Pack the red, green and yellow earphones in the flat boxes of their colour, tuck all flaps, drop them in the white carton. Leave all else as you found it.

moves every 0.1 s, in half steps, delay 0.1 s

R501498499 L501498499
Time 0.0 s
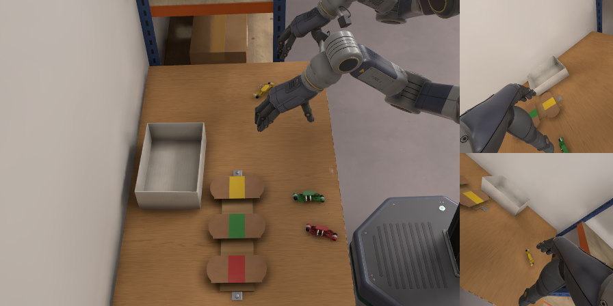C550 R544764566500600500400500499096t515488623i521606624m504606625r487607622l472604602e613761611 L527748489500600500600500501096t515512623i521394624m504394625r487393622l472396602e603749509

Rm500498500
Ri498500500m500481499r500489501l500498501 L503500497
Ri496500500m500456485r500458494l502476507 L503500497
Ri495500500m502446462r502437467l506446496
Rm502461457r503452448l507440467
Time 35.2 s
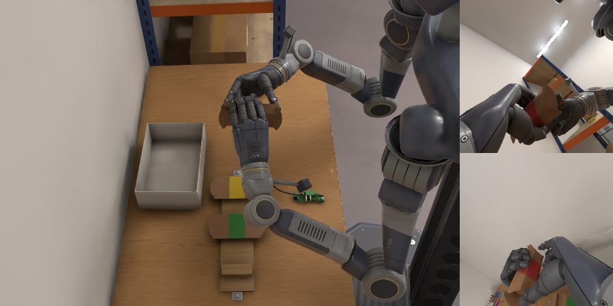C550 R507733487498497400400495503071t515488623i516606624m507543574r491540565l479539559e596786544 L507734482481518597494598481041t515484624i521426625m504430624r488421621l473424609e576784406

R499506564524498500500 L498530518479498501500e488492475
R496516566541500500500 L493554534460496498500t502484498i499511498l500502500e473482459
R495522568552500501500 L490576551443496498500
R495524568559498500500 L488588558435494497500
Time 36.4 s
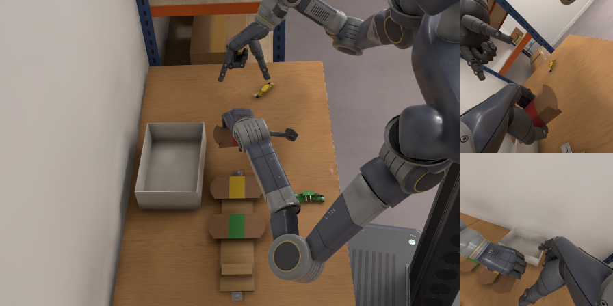C550 R502752532500589455400497494071t515488623i516606624m507543574r490540566l478539559e580762581 L499788511479597515505517402041t516484624i521427625m504430624r488422621l472425609e529756400

R495532559562500500500e493456531 L499580517480498499500
R495526548551498499500e496464525 L501554501496498501500
R497516532535498500500 L503528497
R499510517520500501500 L503512497t499484498r500502500
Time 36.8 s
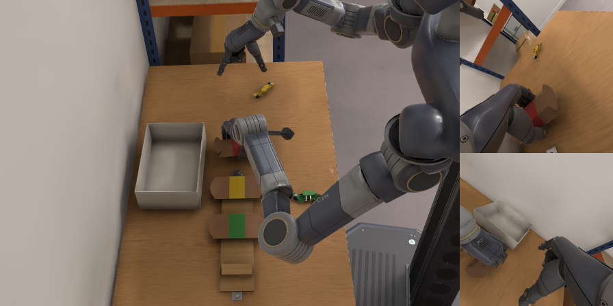C550 R501758546501600494400500493071t515488623i516606624m507543574r490540566l478539559e578753588 L498804514480598501507502400041t516484624i521427625m504430624r488422621l472425609e524756412

R500504506508500500500
hold
hold
L501498499
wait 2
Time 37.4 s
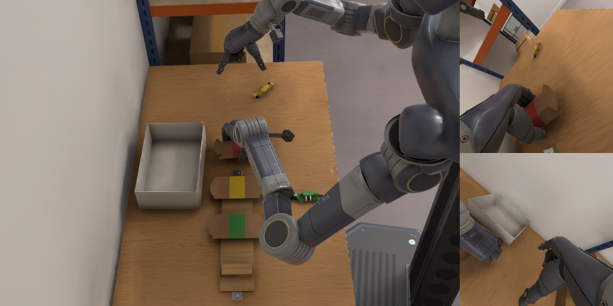C550 R501759548501600500400501493071t515488623i516606624m507543574r490540566l478539559e578752589 L498805514479598501507503400041t516484624i521427625m504430624r488422621l472424609e525757412

R502498496
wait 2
Lt499485499i500509499l501501500
Lt500493500i500504500m500501500r500501500l500501500
Lt501500500i500499500m500499500r500499500l500499500
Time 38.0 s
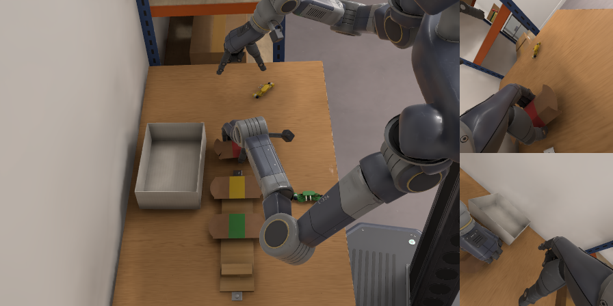C550 R501759547501600500400501493071t515488623i516606624m507543574r490540566l478539559e578752589 L498805514479598501507503400041t516484624i521427625m504430624r488422621l473424609e525757412

Lt500501500i500499500m500498500r500498500l500498500
Lt500502500i500498500m500497500r500497500l500497500
Lt500502500i500497500m500496500r500496500l500496500
Lt500508500i500489500m500487501r500491500l500488500
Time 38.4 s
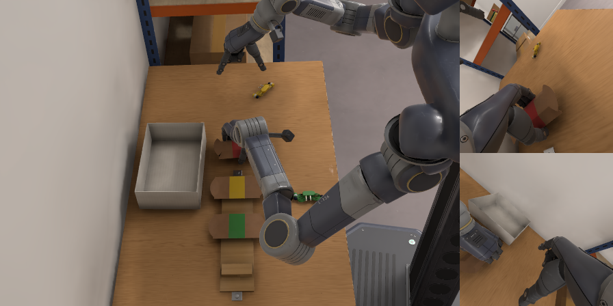C550 R501759547501600500400501493071t515488623i516606624m507543574r490540566l478539559e578752589 L498805514479598501507503400047t516488624i521424625m504428624r488420621l472422609e525757412

Lt499518500i500481500m500479501r500485500l500483498
Lt499515500m500482501l500486497
Lt500506500m500489500
hold
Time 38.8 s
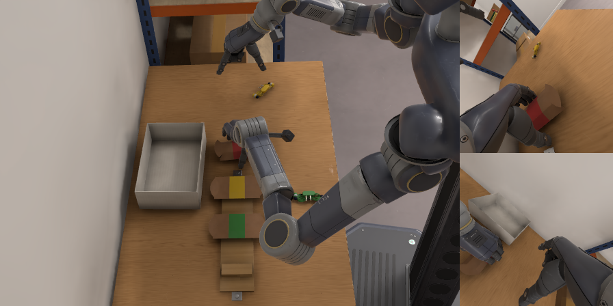C550 R501759547501600500400501493071t515488623i516606624m507543574r490540566l478539559e578752589 L498805514479598501507503400082t515503625i521406625m504408625r488405622l472405607e525757412

Lt500499500
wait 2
L500498497
hold
L501496499
hold
L501496499
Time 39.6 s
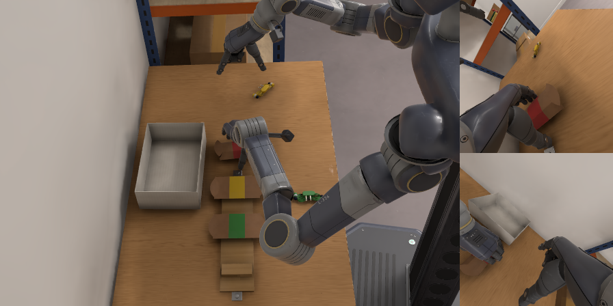C550 R501759547501600500400501493071t515488623i516606624m507543574r490540566l478539559e578752589 L498804514479598501507503400084t515503625i521404625m504404625r488403621l472403606e525757412

L501478499
L503454497
R501520475 L505438487500498497500
R497548443 L504434472500494494500e488474478
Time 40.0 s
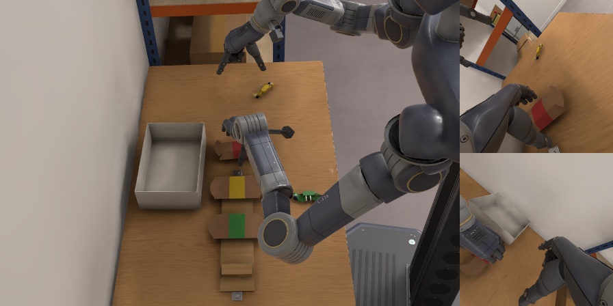C550 R501759547501600500400501493071t515488623i516606624m507543574r490540566l478539559e578752589 L498799514479598501507503400084t515503625i521404625m504404625r488403621l472403606e524755411

R496566425 L504440445502488490500e500480456
R495570421501500501500 L506452415502482485500e518492434
R497570421 L508460397501478480500
R496568422 L508464394501476480500
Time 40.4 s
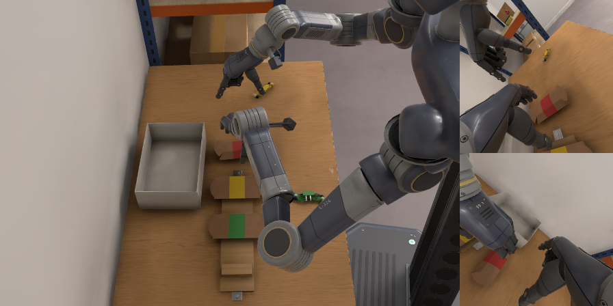C550 R499772533501600500400501493071t515488623i516606624m507543574r490540566l478539559e575759582 L499787503486599501516503401084t515503625i521404625m504404625r488403621l472403606e524751402

R495568423e487528463 L508470411501480483500
R496568425499502501500e487526463 L507478434499486487500
R498548448 L504488463498492491500
R501520480 L502496487499496496500
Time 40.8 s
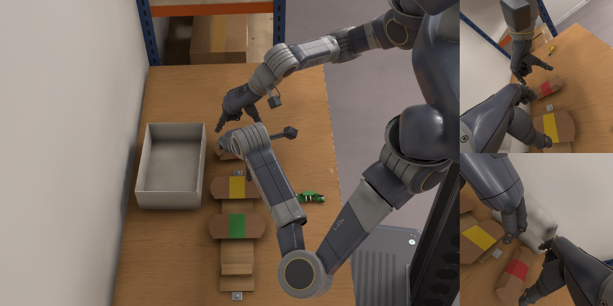C550 R498787517500600500400500493071t515488623i516606624m507543574r490540566l478539559e573766574 L501781483498600500530501405085t515503625i521404625m504404625r488403621l472403606e533752388

R501502499
hold
R503498500
hold
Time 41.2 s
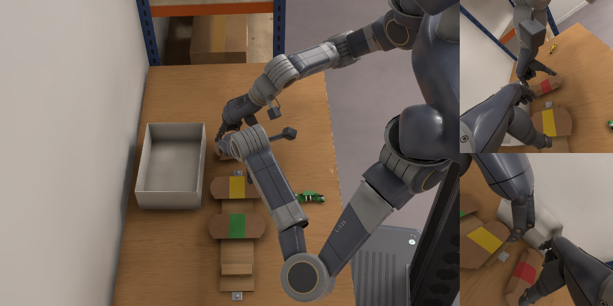C550 R498790514500600500400500493071t515488623i516606624m507543574r490540566l478539559e572767572 L501780482500600500532500405085t515503625i521404625m504404625r488403621l472403606e533752387

hold
R501500504
hold
hold
hold
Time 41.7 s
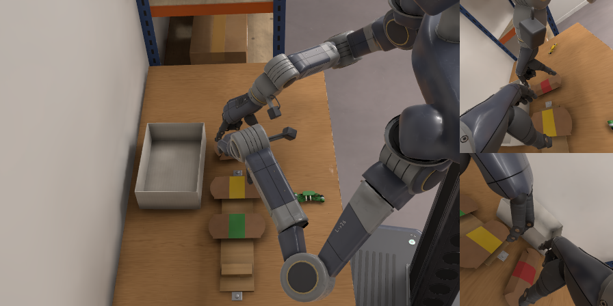C550 R498790514500600500400500493071t515488623i516606624m507543574r490540566l478539559e573767572 L501780482500600500532500405085t515503625i521404625m504404625r488403621l472403606e533752387

R501516504501496501500
R502534509503494500500
R502536509500496500500
R503532503500498500500
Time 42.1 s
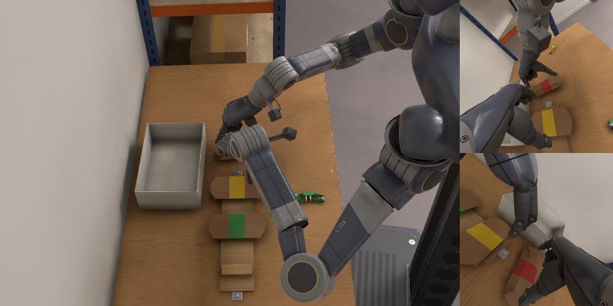C550 R498794515500600501400500491071t515488623i516606624m507543574r490540566l478539559e575768572 L501780482500600500532500405085t515503625i521404625m504404625r488403621l472403606e533752387

R501528501
R501524499
R501522499e508502500
R503522500e508502500
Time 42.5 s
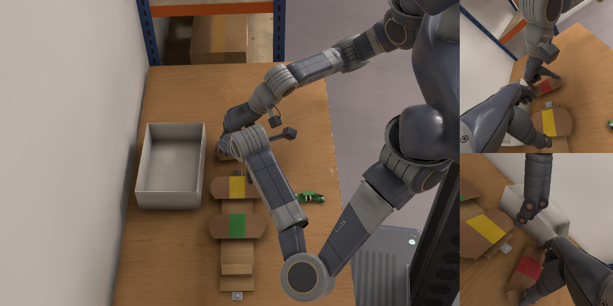C550 R498800516500600501400500490072t515488623i516606624m507543574r490540566l478539559e579770571 L501780482500600500532500405085t515503625i521404625m504404625r488403621l472403606e533752387

R503518500i500499500
R503510500
Ri500496502
Ri500495502
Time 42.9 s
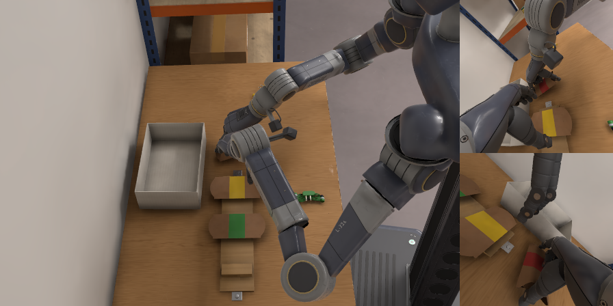C550 R498803516499600501400499490074t515487623i515609622m507543574r490540566l478539559e580771571 L501780482500600500532500405085t515503625i521404625m504404625r488403621l472403606e533752387

Ri500494502
Ri500493502
hold
Ri500493503
Ri500492503
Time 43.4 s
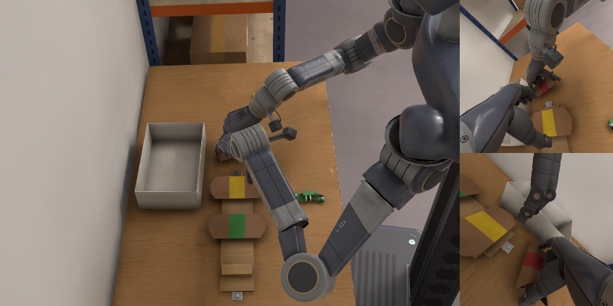C550 R498803516499600501400499490074t515487623i515608622m507543574r490540566l478539559e580771571 L501780482500600500532500405085t515503625i521404625m504404625r488403621l472403606e533752387

Rt500502501
R503502500i500491503
R503490500
R506474500i500491503
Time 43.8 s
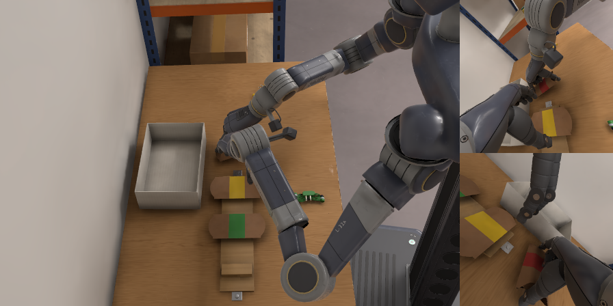C550 R498803516499600501400499490073t515487623i515607623m507543574r490540566l478539559e580771571 L501780482500600500532500405085t515503625i521404625m504404625r488403621l472403606e533752387

R504462499
R503460500i500498500
R501460499t500499500i500505499
R500462500i500507498
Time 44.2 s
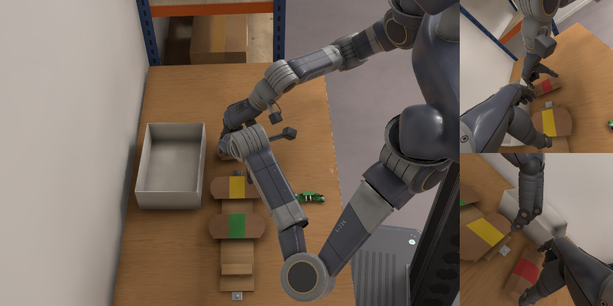C550 R498795516500600501400500490067t515489623i515599626m507543574r490540566l478539559e577769572 L501780482500600500532500405085t515503625i521404625m504404625r488403621l472403606e533752387

R501474501
R503490500
Re497494506
hold
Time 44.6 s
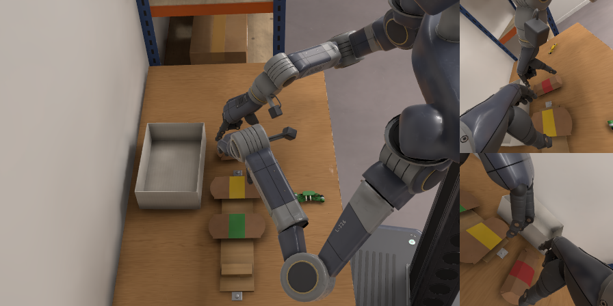C550 R498791516500600501400500490072t515487623i515606624m507543574r490540566l478539559e574767573 L501780482500600500532500405085t515503625i521404625m504404625r488403621l472403606e533752387

hold
hold
hold
hold
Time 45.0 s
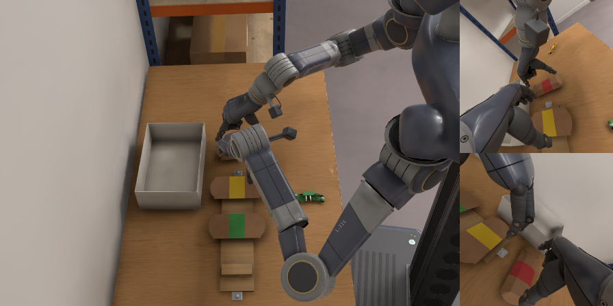C550 R498791516500600501400500490072t515487623i515606624m507543574r490540566l478539559e574767573 L501780482500600500532500405085t515503625i521404625m504404625r488403621l472403606e533752387

R497494508496502501500 L502500509500502500500
R494488520493506501500 L501502521500504500500
R489480532490510501500 L499504534500506500500
R484474542484512501500 L497506544500506500500
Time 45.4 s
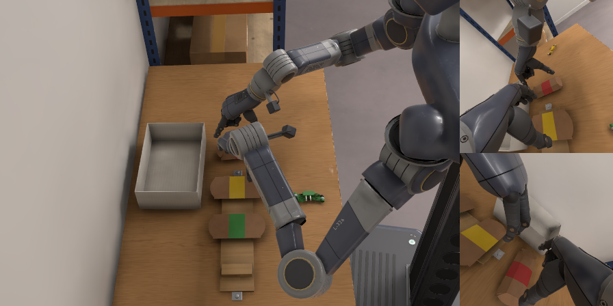C550 R497790518499600497400499493072t515487623i515606624m507543574r490540566l478539559e575767574 L501781485501600500530500405085t515503625i521404625m504404625r488403621l472403606e532752389

R483472546483514502500 L499506550501506501500
R483472546483516502500 L498506551501508501500e472490537
R484472545483516502500 L498508551500508500500
R483474543483516502500 L499510550500508500500
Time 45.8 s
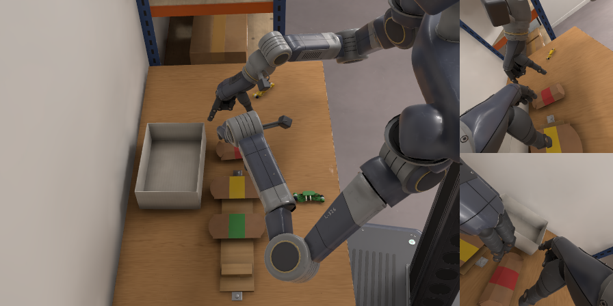C550 R493784528497599485400498504072t515487623i515606624m507543574r490540566l478539559e579767576 L500782496501600500525500403085t515503625i521404625m504404625r488403621l472403606e526750397

R483474543483514502500 L500512547501510501500
R484472545483514502500e507492513 L500516544501510501500
R484472545483516502500 L500518538501508501500
R483472546483516502500 L500520535501508501500
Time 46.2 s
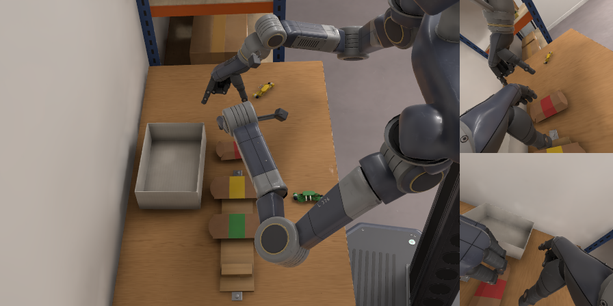C550 R488778537494596472401498516072t515487623i515606624m507543574r490540566l478539559e581766578 L499786506500600500518500402085t515503625i521404625m504404625r488403621l472403606e522750406

R483474543483514502500 L500524535500510500500
R484474542486514502500 L501526534500510500500
R487480533489512502500 L502522528501508501500
R492486521493508501500 L502514520501506501500
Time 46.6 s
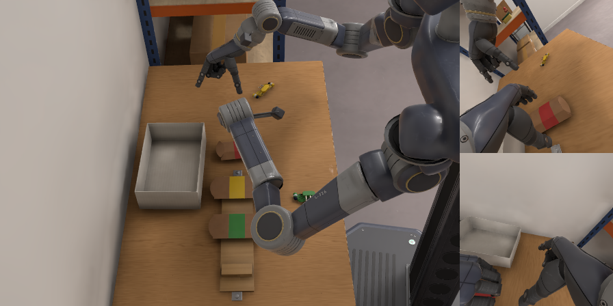C550 R484772546489592462404499527072t515487623i515606624m507543574r490540566l478539559e581765579 L499791514500600500511500401085t515503625i521404625m504404625r488403621l472403606e520751413

R498492510496504501500 L501506507
hold
R501498499500500500500
R500498497
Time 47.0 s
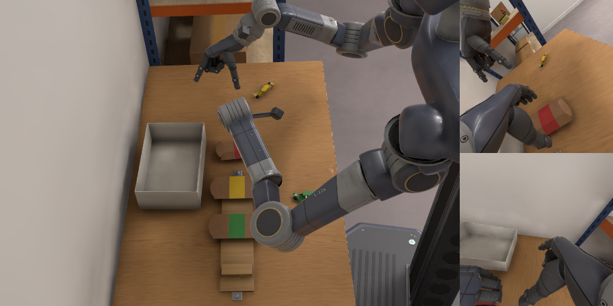C550 R483771548487590459404500529072t515487623i515606624m507543574r490540566l478539559e581765580 L499793516500600500509500400085t515503625i521404625m504404625r488403621l472403606e520751416

L501502499
L503522500
L501542501e507510505
L501544501
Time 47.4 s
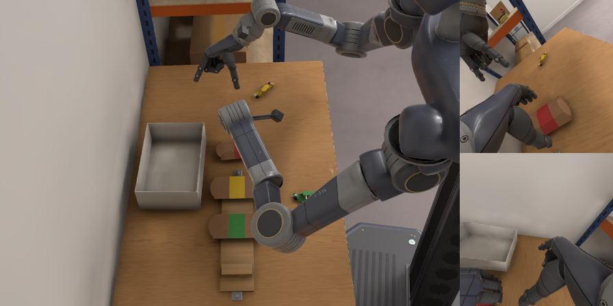C550 R483771548487590459404500529072t515487623i515606624m507543574r490540566l478539559e581764580 L499796516500600500509500400085t515503625i521404625m504404625r488403621l472403606e521752416

L500534500500500500500
L501530499
L501524499
L503514497
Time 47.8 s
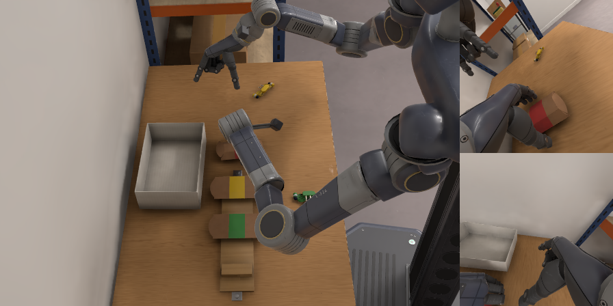C550 R483771548487591459404500529072t515487623i515606624m507543574r490540566l478539559e581764580 L499804516500600500509500400085t515503625i521404625m504404625r488403621l472403606e522755416

hold
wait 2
Lt500492500i500510500m500509500r500509500l500507503
Lt500489500i500513500m500512500r500512500l500510503
Lt500490500i500513500m500512500r500512500l500511502
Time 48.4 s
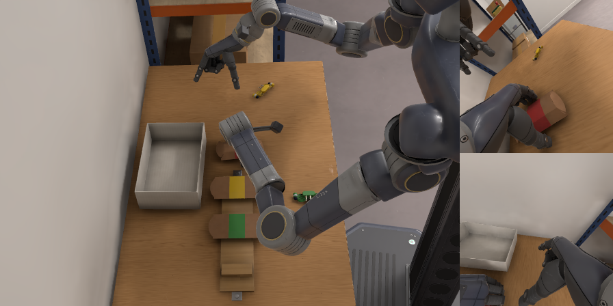C550 R483771548487591459404500529072t515487623i515606624m507543574r490540566l478539559e581764580 L499805516500600500509500400080t515501625i521407625m504405625r488406621l472405607e523756416

Lt500490500i500513500m500512500r500512500l500512500
Lt500490500i500512500m500512500r500512500l500512500
Lt500502500i501500500m500508500r499500500l500504500
Lt500493500i500501500m500496500r500501500
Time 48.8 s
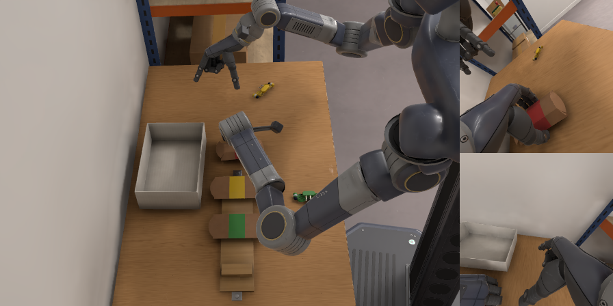C550 R483771548487591459404500529072t515487623i515606624m507543574r490540566l478539559e581764580 L499805516500600500509500400056t516493625i521421625m504422625r488420622l472422609e523755416

Lt500486499i500503499m500497499r500501500
Lt500482498i500508499m500500499
Lt500485498i500509499m500502499r500503499l501502500
R500490494499494499500 L500490500t500483498i500514499m500506500r500504499
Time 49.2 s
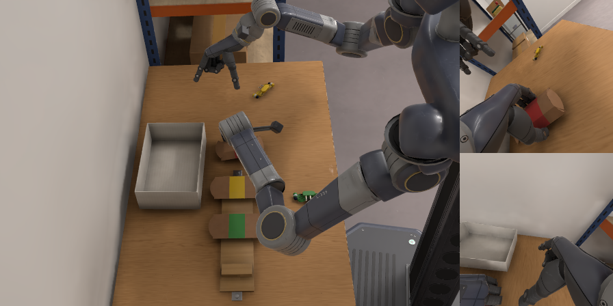C550 R483771548487591459404500529072t515487623i515606624m507543574r490540566l478539559e581764580 L499805516500600500509500400050t516487625i521422625m504422625r488421622l472421609e523755416

R496476490496484498500 L500476500t500483498m500506500
R488456484493468498500 L506456497500504500500l500503500
R483434475489452500500 L512438492499510501500t500481497m500502499
R486428467486442499500 L520424484498524504500i499511498l500503500e479464489
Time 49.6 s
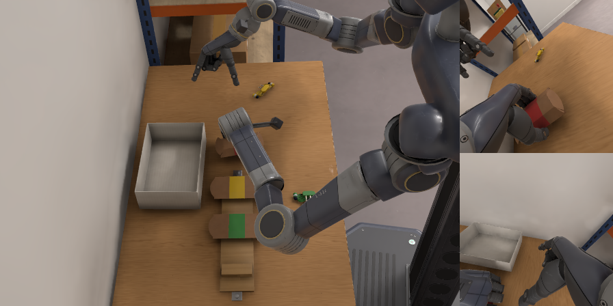C550 R482766546494589456401502517072t515487623i515606624m507543574r490540566l478539559e577760582 L499800516500600500508500400048t516488625i521424625m504426625r488422621l472422609e522754416

R497438459486440497500 L536418472498544507500m500501500e478460482
R515462451486442497500 L548418464498558510500e481460482
R532486443486442494500 L554418461497566511500
R549510438488442492500 L554418458497568511500
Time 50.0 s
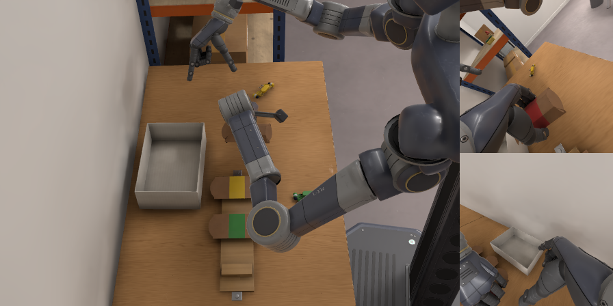C550 R482754538517584449404503473072t515487623i515606624m507543574r490540566l478539559e564749583 L506783511494600500479498402047t516488624i521425625m504426625r487422621l472423609e518746413

R563528433488442492500e482510478 L557420458497568511500
R562532437490450493500 L550430462498558510500
R547526454492464494500 L536446472498544507500
R529516473496478496500 L522468482498528504500
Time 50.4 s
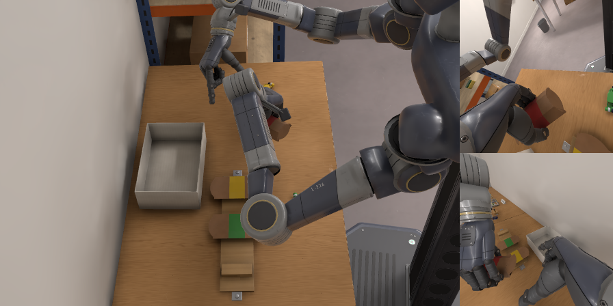C550 R495758525543578455424504436072t515487623i515606624m507543574r490540566l478539559e560751579 L517766503486599503436493423047t516488624i521425625m504426625r487422621l472423609e515737412

R513506488 L512486495499512501500
hold
R501498499500500500500 L501500499
hold
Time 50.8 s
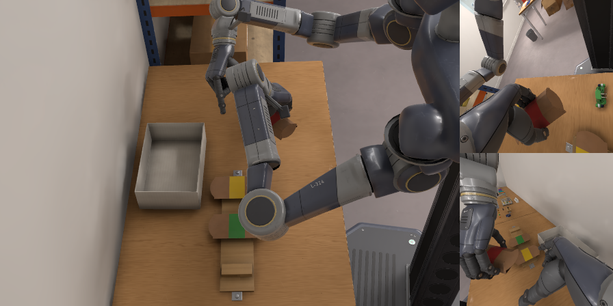C550 R499760521549577458431504428072t515487623i515606624m507543574r490540566l478539559e560752577 L519762501484599504427491432047t516488624i521425625m504426625r487422621l472423609e514735413

hold
hold
R503500497496502496500
R506500495490502493500
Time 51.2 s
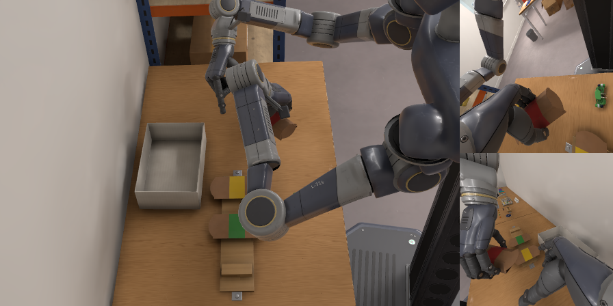C550 R499760521549576457431504428072t515487623i515606624m507543574r490540566l478539559e560752577 L519762501484599504427491432047t516488624i521425625m504426625r487422621l472423609e514735412

R509498492483502488500 Lt499481497i500510499m500502499l501503500
R510496490479504484500 L500498500
R507492496478508485500 L496494498506498497500
R503486503479510486500 L492488497510494493500
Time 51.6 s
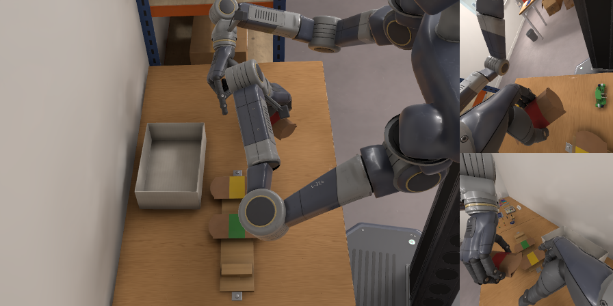C550 R500759519555565447429502430072t515487623i515606624m507543574r490540566l478539559e561755575 L519762501485599504427491432047t516488624i521425625m504426624r487422621l472423609e514735412

R494480511481516491500 L486484497519488488500e512518475
R488474517480520494500 L480480496526486484500
R488470519480522494500 L476478495528484483500
R486470521480522494500 L476478495528484483500
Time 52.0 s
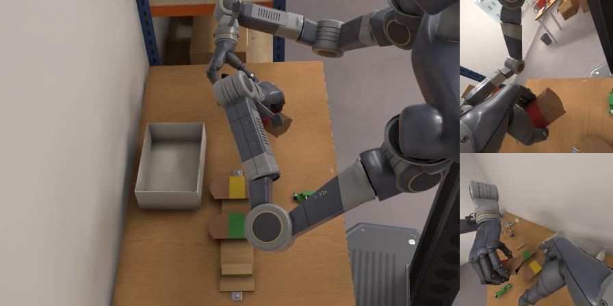C550 R498754522551552431421497439072t515487623i515606624m507543574r490540566l478539559e563758575 L515759501493598518434509426047t516488624i521425625m504426624r487422621l472423609e516740407

R487472518482522495500 L476476498528484483500
R488474514482522495500 L478478496528484483500
R490474510480522494500e518514499 L478478496529484484500
R493476504480522494500 L476478495529484484500
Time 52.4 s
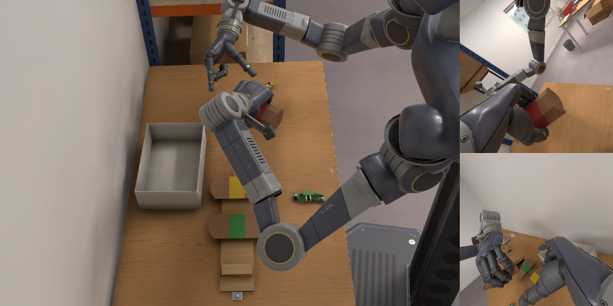C550 R495748525540539417411493454072t515487623i515606624m507543574r490540566l478539559e567762574 L510754501503592538446534423047t516488624i521425625m504426624r487422621l472423609e522748403

R493478498480522494500 L478478496530484486500
R495478494479522495500 L478478496530484486500e530536491
R496480490482522495500 L478480496529484487500
R496482487482522495500 L478480496530484488500
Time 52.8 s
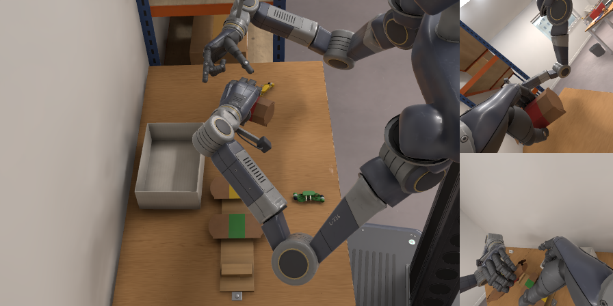C550 R492743524527524407405492471072t515487623i515606624m507543574r490540566l478539559e572767572 L505748501506581559460556427047t516488624i521425625m504426624r487422621l472423609e529757401

R498482483480522494500 L478478496532484490500
R499482479480520494500 L478478496530484491500
R498484477482520495500 L478480496530484491500
R498484477482520495500 L478480496531484493500
